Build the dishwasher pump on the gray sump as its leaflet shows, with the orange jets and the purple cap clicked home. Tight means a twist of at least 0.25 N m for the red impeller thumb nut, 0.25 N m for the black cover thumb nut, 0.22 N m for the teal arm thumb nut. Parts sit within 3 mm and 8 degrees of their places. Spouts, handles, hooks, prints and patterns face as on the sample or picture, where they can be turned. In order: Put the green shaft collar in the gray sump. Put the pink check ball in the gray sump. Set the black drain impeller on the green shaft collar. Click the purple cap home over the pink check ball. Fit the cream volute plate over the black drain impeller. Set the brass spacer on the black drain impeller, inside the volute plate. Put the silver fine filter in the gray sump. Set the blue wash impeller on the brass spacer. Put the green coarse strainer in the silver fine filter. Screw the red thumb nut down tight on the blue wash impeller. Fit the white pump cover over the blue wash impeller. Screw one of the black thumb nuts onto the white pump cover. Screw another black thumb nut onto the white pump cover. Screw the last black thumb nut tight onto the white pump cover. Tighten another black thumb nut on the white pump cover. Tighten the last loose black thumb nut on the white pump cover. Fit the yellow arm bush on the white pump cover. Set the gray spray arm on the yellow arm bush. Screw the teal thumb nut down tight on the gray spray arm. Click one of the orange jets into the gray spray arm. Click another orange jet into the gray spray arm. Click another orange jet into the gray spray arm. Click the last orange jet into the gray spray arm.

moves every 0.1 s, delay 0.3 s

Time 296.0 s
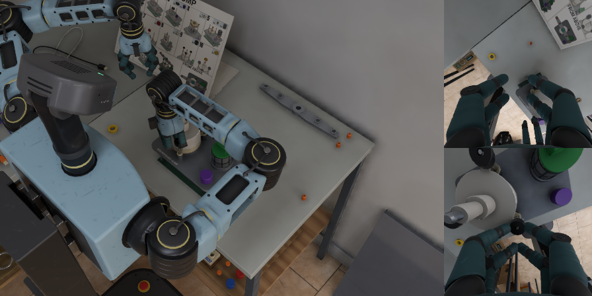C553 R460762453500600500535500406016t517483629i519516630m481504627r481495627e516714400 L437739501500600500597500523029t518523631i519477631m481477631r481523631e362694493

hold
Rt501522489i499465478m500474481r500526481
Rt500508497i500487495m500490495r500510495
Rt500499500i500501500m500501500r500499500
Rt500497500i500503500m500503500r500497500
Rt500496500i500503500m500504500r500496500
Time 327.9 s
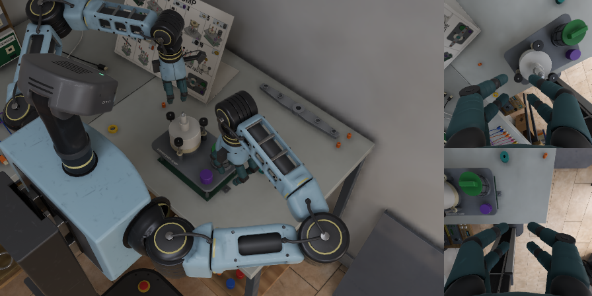C553 R502739414500600500572500431029t518478631i519523631m481523631r481477631e540701349 L464740479500600500538500408031t518524631i519477631m481477631r481524631e389688496

L511499497501450500500
L511500497500449500500
L511500497500449499500e512493496
L511500496500449499500e512491495
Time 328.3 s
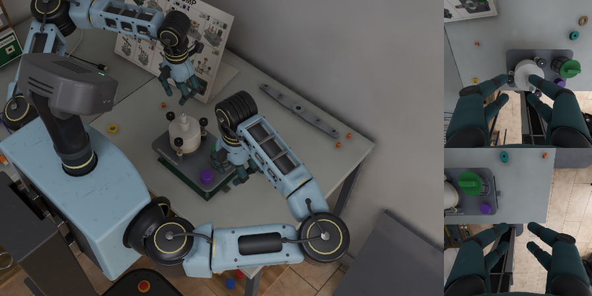C553 R502739414500600500572500431029t518478631i519523631m481523631r481477631e540701349 L467740478499600500581501441031t518524631i519477631m481477631r481524631e393686495

L512499496500449499500
L511499496500449500500
L511499496500449500500
L511500497500449500500
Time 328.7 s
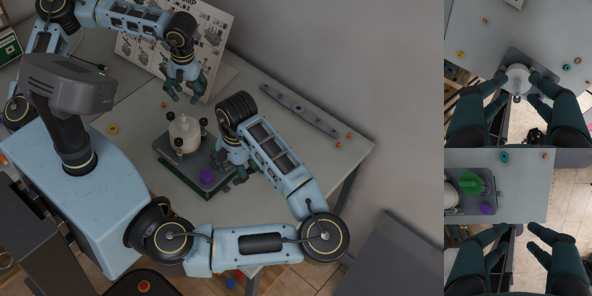C553 R502739414500600500572500431029t518478631i519523631m481523631r481477631e540701349 L471741478500600500600500493031t518524631i519477631m481477631r481524631e396684494

L511501497501449500500
L512502497501450500500
L511505497500450500500e514492493
L511510497500449500500
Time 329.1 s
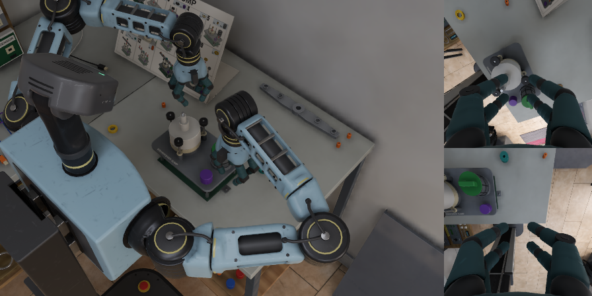C553 R502739414500600500572500431029t518478631i519523631m481523631r481477631e540701349 L475741477500600500588500547031t518524631i519477631m481477631r481524631e400682492

L511515497500449500500
L511519496500449500500
L511521496500449499500
L511521497500449499500
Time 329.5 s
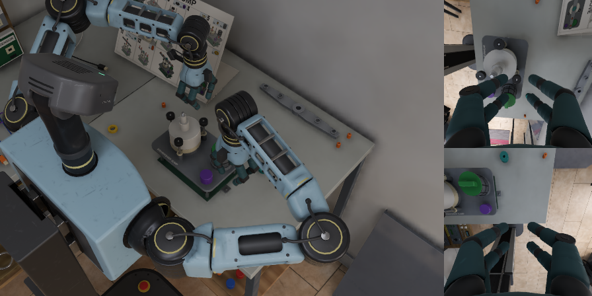C553 R502739413500600500572500431029t518478631i519523631m481523631r481477631e540701349 L479743476499600500550501587031t518524631i519477631m481477631r481524631e404680490

L511521497500450499500
L510520497500453500500
L509518497500459500500
L506514498500467500500
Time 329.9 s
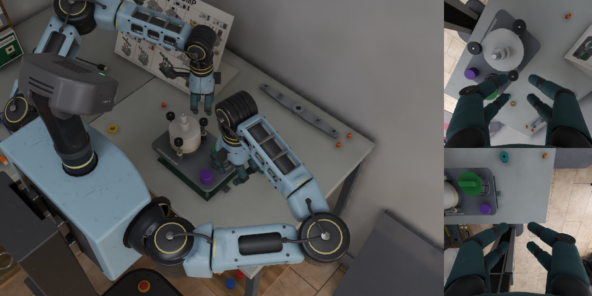C553 R502739414500600500572500431029t518478631i519523631m481523631r481477631e540701349 L483750475500600500496500600031t518524631i519477631m481477631r481524631e409680489

L504509498501477500500
L501505499
L500502499500494499500
L500500499500498499500
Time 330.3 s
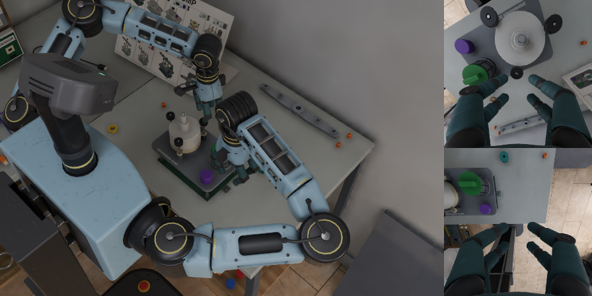C553 R502739413500600500572500431029t518478631i519523631m481523631r481477631e540701349 L486755474500600499460500592031t518524631i519477631m481477631r481524631e412681488

hold
hold
hold
hold
